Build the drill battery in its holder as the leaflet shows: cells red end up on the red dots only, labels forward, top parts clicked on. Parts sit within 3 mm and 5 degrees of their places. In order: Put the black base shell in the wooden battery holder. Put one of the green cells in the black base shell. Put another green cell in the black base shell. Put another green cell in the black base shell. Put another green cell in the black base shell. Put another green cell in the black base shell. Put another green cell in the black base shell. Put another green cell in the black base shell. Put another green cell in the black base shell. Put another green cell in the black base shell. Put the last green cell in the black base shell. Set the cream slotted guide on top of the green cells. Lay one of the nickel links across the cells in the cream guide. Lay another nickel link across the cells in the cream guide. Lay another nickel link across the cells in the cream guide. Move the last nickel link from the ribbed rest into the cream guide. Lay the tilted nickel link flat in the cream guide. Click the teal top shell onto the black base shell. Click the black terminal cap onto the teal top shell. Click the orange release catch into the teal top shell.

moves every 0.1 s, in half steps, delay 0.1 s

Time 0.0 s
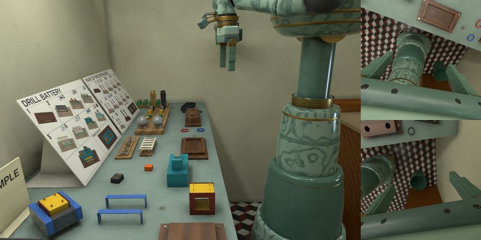C517 R553507628499600500492500600110e614432594 L537524468500600500493500600110e584477413

hold
Re501512494
Re501532485
Re500546478
R501498498e496548476
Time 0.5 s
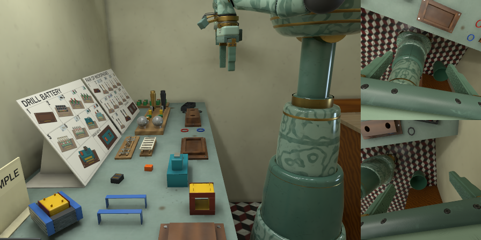C517 R553507628499600500492500600110e614436592 L537524468500600500493500600110e584477413

Re496538480
hold
hold
hold
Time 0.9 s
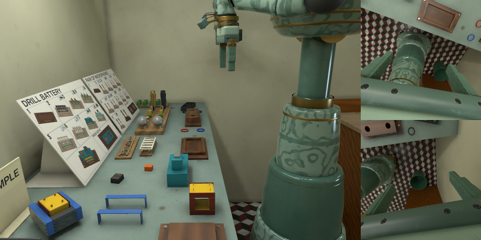C517 R553506628499600500492500600110e613443589 L537524468500600500493500600110e584477413

Le488496488
L500498500e459488465
Le435478451
Le424468451
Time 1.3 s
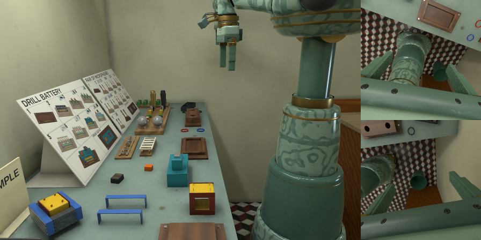C517 R553506628499600500492500600110e613443589 L537524468499600499493500600110e580476410

L501500498e421460456
Le422452463
Le425446471
Le427440481
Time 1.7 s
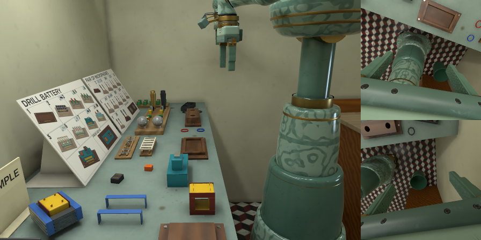C517 R553506628500600500492500600110e613443589 L537524468499600499493501600110e563468401

Le430434489
Le433428497
Le438426506
Le444424516
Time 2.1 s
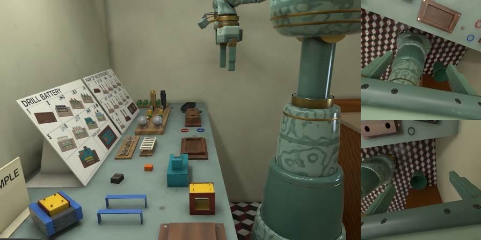C517 R553506628500600500492500600110e613443589 L537524468499600499493501600110e548454398

L503498499e462442515
Le485474508
hold
L501500498
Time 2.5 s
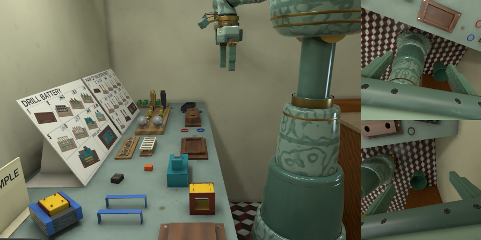C517 R553506628500600500492500600110e613443589 L537524468499600499493501600110e540442401

hold
R500502500500502500465 L499502497
R501508498500508500500 L493512486
R503514495500516500500 L487526472
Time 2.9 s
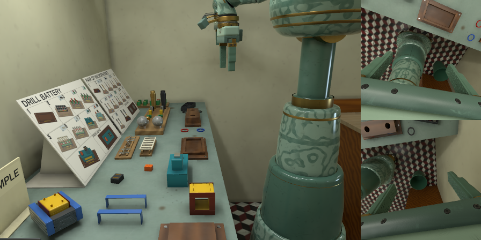C517 R553507628500600500494500600089e613443589 L536524467500600500493500600110e540442401

R504522491500526500500 L480540453
R505528489500532500500 L475550442
R505532489500534500500 L469556434
R505534489500536500500 L470560433
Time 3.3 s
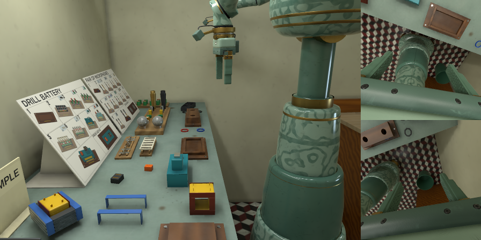C517 R553513626500600500514500599075e613445587 L532534456500600499493500600110e542446394

R504534491500536500500 L470560433
R504532491500536500500 L468558432
R505532489500536500500 L469558434
R505534489500536500500 L470558433
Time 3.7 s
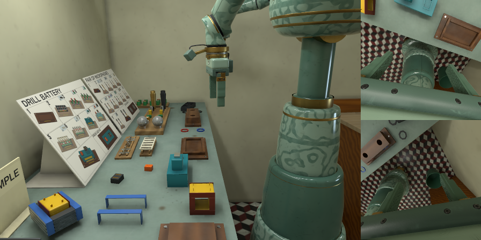C517 R554520624500600500541500591075e613449585 L524548441500600499493501600110e547450388

R505532489500536500500e497524483 L469558434
R505532489500536500500 L470556437
R504534491502536501500 L476544447
R506534492500536500500 L483532461
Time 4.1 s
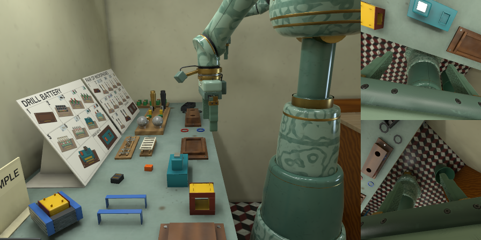C517 R555529622500600500568500573075e612454581 L517561426500600500493500600110e552456387

R504532491500536500500 L492518481
R505534489500536500500
R505534489500536500500 L500500500
R505532489500534500500
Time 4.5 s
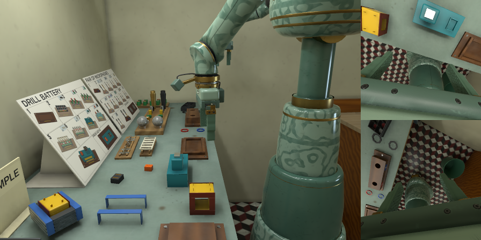C517 R556537620500600499586501552075e611458578 L516564424500600500493500600110e553457388

R505532489502534501500
R504532491502536501500
R507534490501536498500
R504532491500536500500
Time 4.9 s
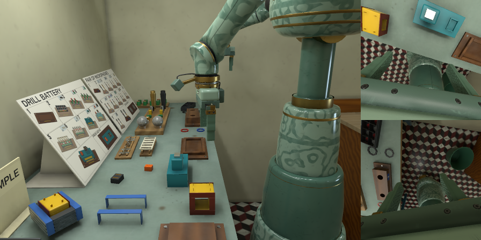C517 R557543618500600500596500530075e610461575 L516564424500600500493500600110e553457388

R505532489500536500500 L500498500
R504532491500536500500
R505534489500536500500
R503534488502536501500
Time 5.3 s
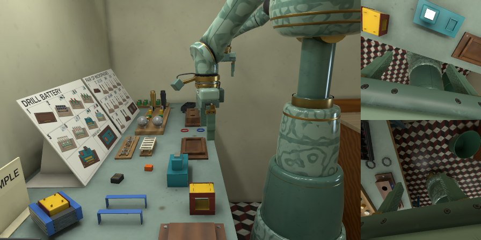C517 R558551616500600499600500502075e607464572 L516564424500600500493500600110e553457388

R504532491503534499500
R504532491500534500500
R505532489500536500500
R505530489500534500500
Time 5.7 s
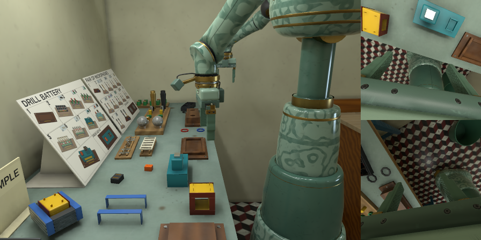C517 R559558614500600499597500474075e603467569 L516564424500600500493500600110e553457388

R504526491500528500500
R503520495502522501500
R501510498502512501500
hold
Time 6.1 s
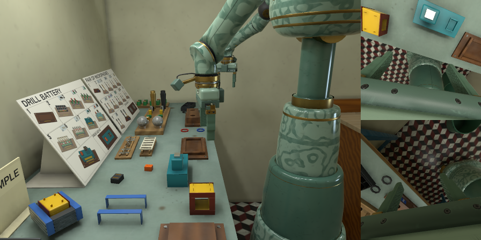C517 R560564612499600500590500456075e600468567 L516564424500600500493500600110e553457388

hold
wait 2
B502496505
B507485517
B513473532
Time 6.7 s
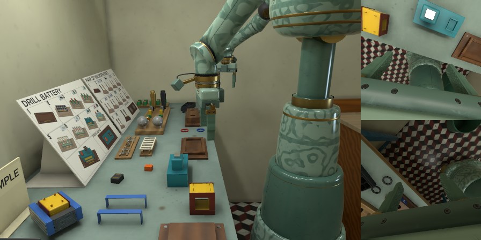C517 R559563612499600500590501456075e599468567 L516563423500600500492500600110e553457388

R495506506 B517466542
B517464544
B514470536
B508483520
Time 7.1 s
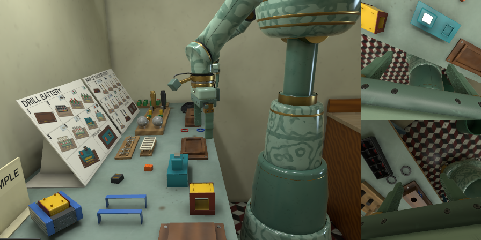C517 R533564619499600500594500467075e579468578 L513564427500600499481501598110e554457395

hold
hold
hold
hold
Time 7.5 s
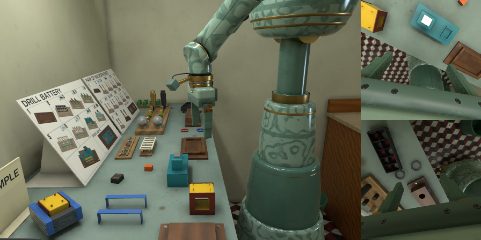C517 R526563620500600500595500470075e572468581 L512564427500600500477500597110e554457398

hold
hold
hold
hold
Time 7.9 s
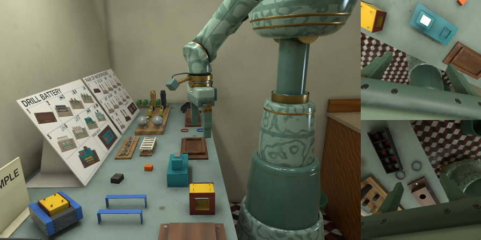C517 R526564620500600500595500470075e572468581 L512564427500600499477501597110e554457398

hold
hold
hold
hold
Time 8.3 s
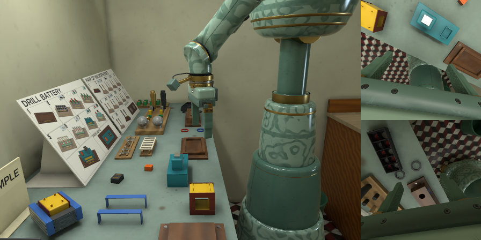C517 R526564620499600500595500470075e573468581 L512564427500600499477500597110e554457398

hold
Re510508502 Le498504490
R500498500 L500498500
Re513514502 Le498506486
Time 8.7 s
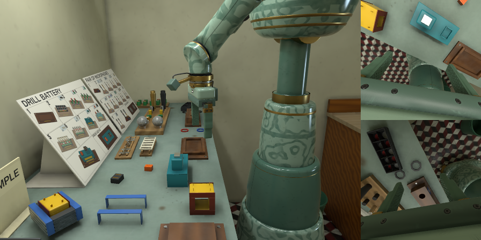C517 R526564620499600500595501470075e573469581 L512564427500600500477500597110e554458397

Re513516502 Le496506485
Re514518502 Le496508485
R500498500e514518502 Le496508485
Re516520503 Le497508483
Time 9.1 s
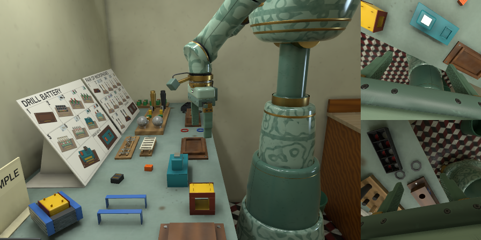C517 R526564620499600500595500470075e576472582 L512563427500600499477500597110e553459394

Re516522503 Le495510482
Re516522503 Le495510482
Re517524506 Le496512480
R500498500e517524506 L500498500e496514480
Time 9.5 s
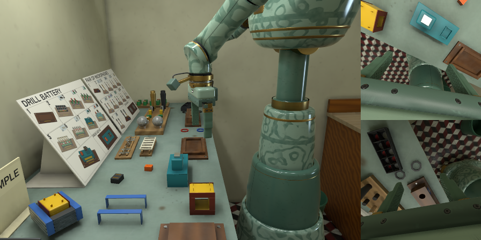C517 R526564620499600500595500470075e580477582 L512563427500600499477500597110e552461390

Re517526506 Le496514480
Re515528505 Le496514480
Re515530505 Le496516480
Re514530507 Le496516480
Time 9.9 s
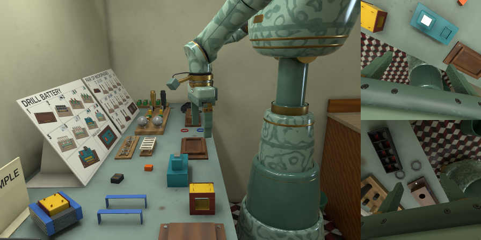C517 R526563620499600500595501470075e584483584 L512563427500600500477500597110e552464386

Re514530507 Le495516482
Re514530509 Le495516482
Re514530509 Le495518482
R499498502e511530510 Le495518482
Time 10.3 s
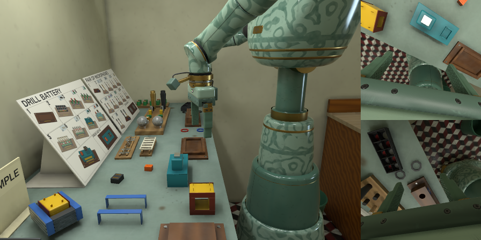C517 R526563620499600500595501470075e588491586 L512563427499600499477500597110e550469380

Re511530510 Le495518482
Re509532509 Le494518484
Re509530509 Le494518484
Re508528511 Le496518485
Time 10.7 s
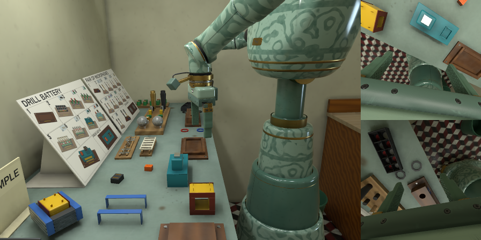C517 R526563620499600500595501470075e590497587 L512563427499600499477500597110e550472377

Re508528511 Le495516487
Re508528511 Le495516487
Re507526512 L500498500e495518487
Re507524514 Le495518487
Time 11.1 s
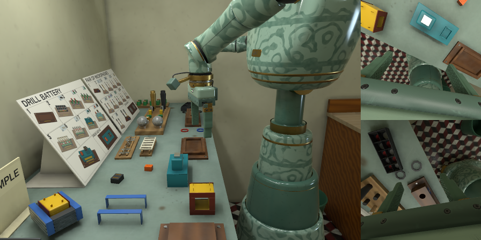C517 R526563620499600500595501470075e592503589 L512563427499600500477500597110e549476374

Re505524513 Le494518488
Re505524513 Le494516490
R500500500500500500500e505522513 Le494516490
Re505520513 Le494518490
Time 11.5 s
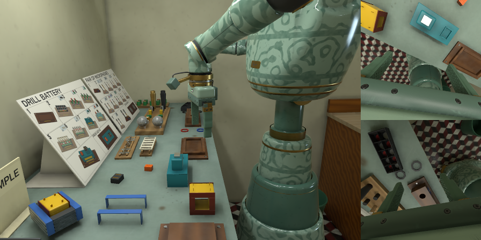C517 R526563620499600500595501470075e594508592 L512563427499600500477500597110e548479371

R500500500e502520514 Le494518490
Re502520514 Le494518490
Re504518515 Le494516490
Re504516515 Le494516490
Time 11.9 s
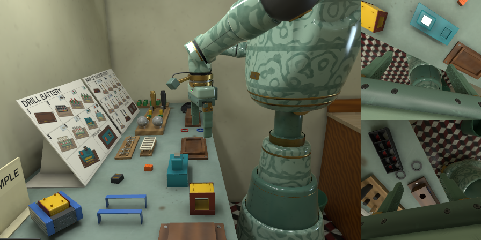C517 R526563620499600500595501470075e595513595 L512563427500600500477500597110e546483368

R500500500e502516514 Le493516492
Re502514514 L500500500e493516492
Re502514514 Le493516492
Re502514514 Le493516492
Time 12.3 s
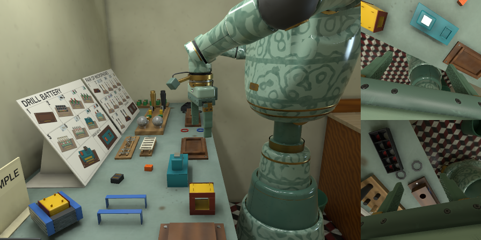C517 R526563620499600500595501470075e595517598 L512563427499600500477500597110e545487366

Re500514513 Le493518492
Re501514512 Le493516492
R500500500e501512512 L500502500e492516494
Re499512511 Le492516494
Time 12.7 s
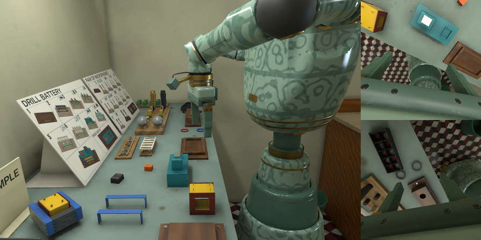C517 R526563620499600500595501470075e596520601 L512563427499600500477500597110e544490364

Re500512509 Le492516494
Re500510509 Le492514494
Re499508506 Le494512495
Re498508504 Le495510497
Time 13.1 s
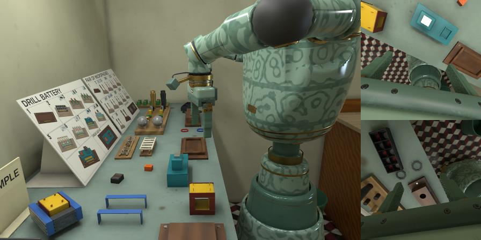C517 R526564620499600500595501470075e596522603 L512563427499600500477500597110e542494363

Re498508504 Le495510497
Re500508504 Le495510497
Re500506504 Le495510497
Re499506502 Le495508497
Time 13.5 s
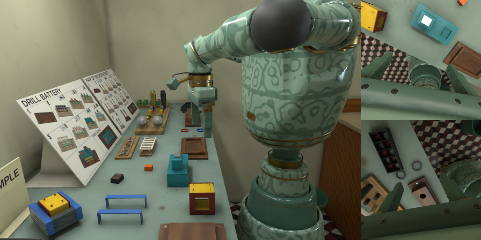C517 R526564620499600500595500470075e595524604 L512563427500600500477500597110e541496362

Re499504502 Le496506498
R500502500e499504502 Le496506498
Re502504501
L500502500
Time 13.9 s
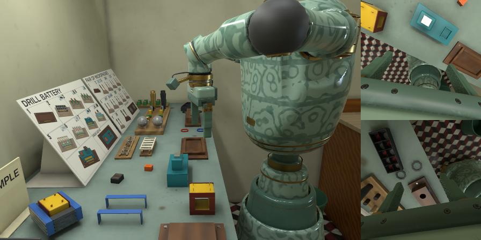C517 R526564620499600500595500470075e595525604 L512563427500600500477500597110e540497361

Re500504500 Le498504499
hold
L501502498
hold
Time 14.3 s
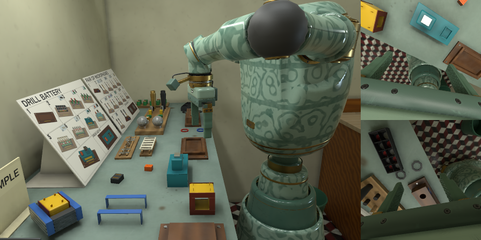C517 R526564620499600500595500470075e595526605 L512563427500600500477500597110e540498361

hold
L500500500
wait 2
R487508514
R472520531
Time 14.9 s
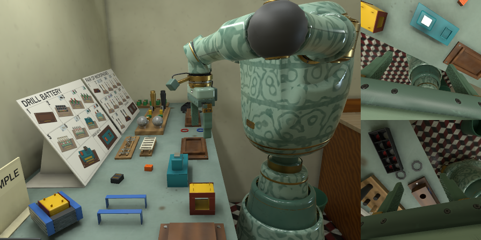C517 R526564620500600500595500470075e595526605 L512564427500600500477500597110e540498361

R460532547
R450540558e440528509
R445542565e430528509
R443544564
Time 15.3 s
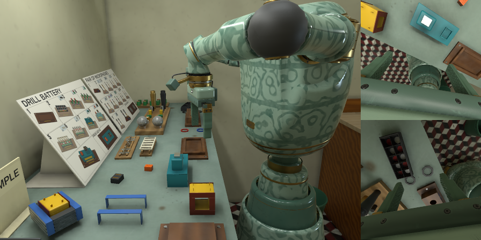C517 R518570630500600499595500470075e585529607 L512564427500600500477500597110e540499361

R454550551
R469554538
R483546521
R495536506
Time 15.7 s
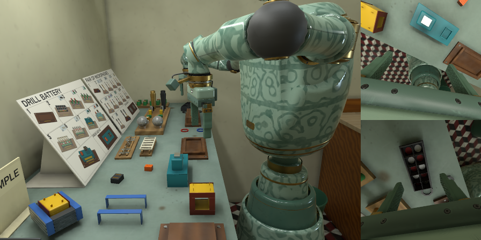C517 R507581641500600499595499470075e571533608 L512563427500600500477500597110e540499361

R500524500
R503516499502500501500
hold
hold
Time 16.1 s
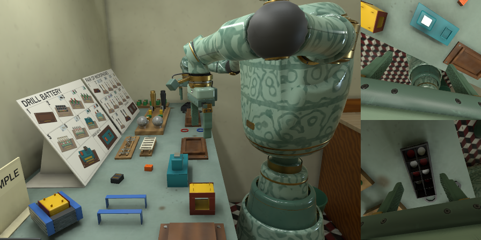C517 R507587642500600500595500470075e570535607 L512564427500600500477500597110e540499361

hold
R500520500
R500542500501500498500
R500544500
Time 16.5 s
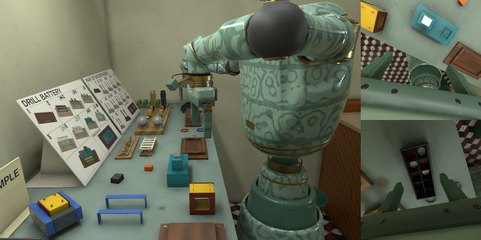C517 R507589642500600500595500470075e570536607 L512564427500600500477500597110e540499361

R500536500
R503524499
R503514499
R500506500
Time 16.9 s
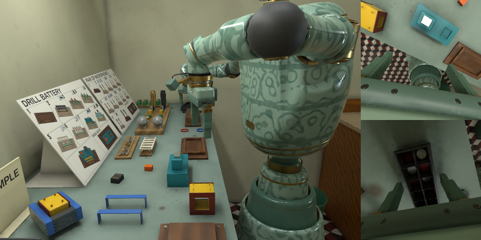C517 R507598642501600500595500470075e569539605 L512564427500600500477500597110e540499361

hold
hold
R502500501500500500460
R502500501500500500460
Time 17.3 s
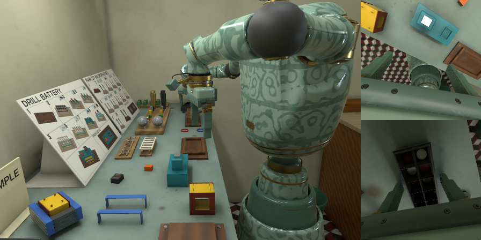C517 R507598642500600501595500470075e569539605 L512564427500600500477500597110e540499361

R501500498500500500460
R501498498500500500490
R500498500500500500490
R500500500500500500490
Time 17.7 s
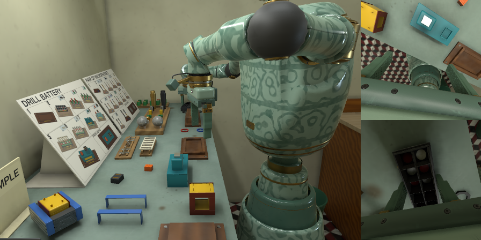C517 R507598642501600500595500470058e569539605 L512564427500600500477500597110e540499361

hold
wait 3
R502478501
R502458501500498500500
R500450500500492500500e504486506
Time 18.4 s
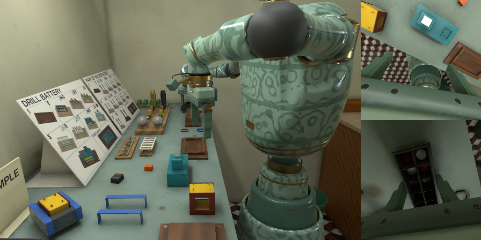C517 R507597642501600501595500470058e569539605 L512564427500600500477500597110e540499361

R500448500500486500500
R498444499500476500500
R500440500500468500500
R499438497498464499500
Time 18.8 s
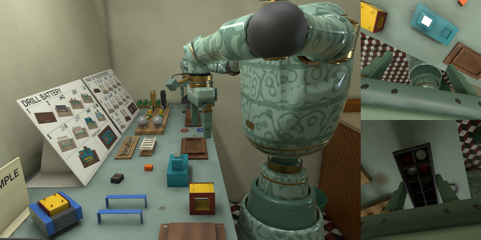C517 R507585642500600501598500481058e571535607 L512564427500600500477500597110e540499361

R499440493498464499500
R498448486500464500500
R496460476500464500500
R494470466499464497500
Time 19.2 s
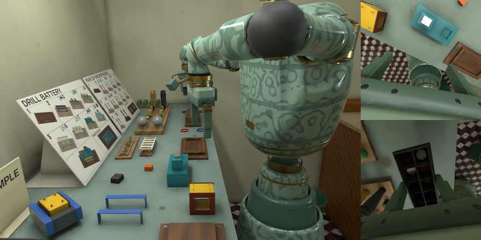C517 R506572640500600501600500509058e571530609 L512564427500600500477500597110e540499361

R491478458499462497500
R489488448500462500500e505504498
R490494442499464502500e504508497
R490498438498464499500e501506498
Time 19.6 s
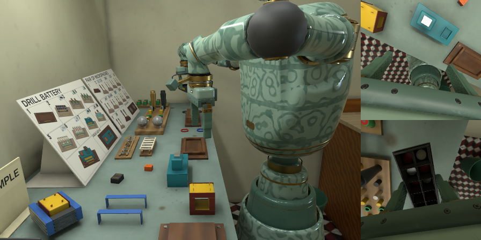C517 R504568631500600501593499537058e572529609 L512564427500600500477500597110e540499361

R489500435498464499500
R486500436498464499500
R488498437498464499500
R488498437498464499500
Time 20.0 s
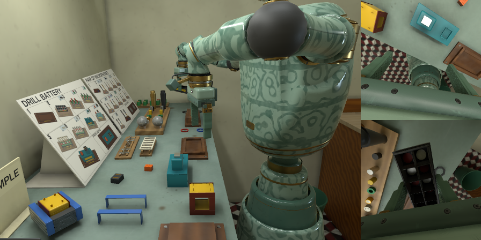C517 R502568617500600501579499562058e572530609 L512564427500600499477500597110e539499361

R488500437497464501500
R486500436497464501500
R486498436500464500500e480502500
R488498437500462500500
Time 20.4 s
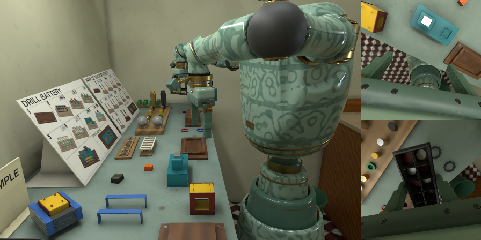C517 R499568603500600500559500581058e569529609 L512564427500600500477500597110e539499361

R488498437498464499500
R488500437498464499500
R488498437499464502500
R488498437499464502500
